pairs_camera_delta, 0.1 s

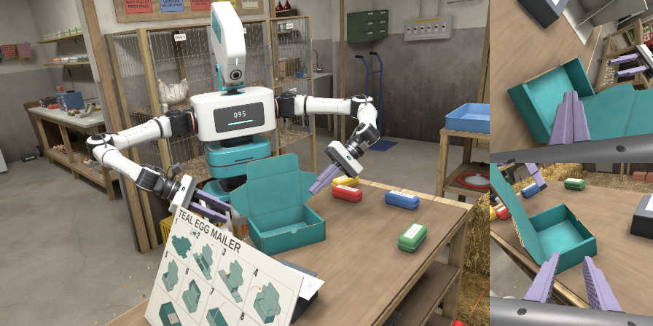R -62 158 1115, 89 42 17, -15 63 -76, 40. L 223 89 1149, -71 71 -6, -69 -70 -16, 0. Base. Camera 671, -10 -93 -34

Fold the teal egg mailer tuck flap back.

R: position x=-13 y=-7 z=+13 rotation rx=-9.9 ry=-6.2 rz=-15.1 | L: position x=+13 y=-29 z=+10 rotation rx=-14.6 ry=+9.4 rz=+2.2 grip=+1
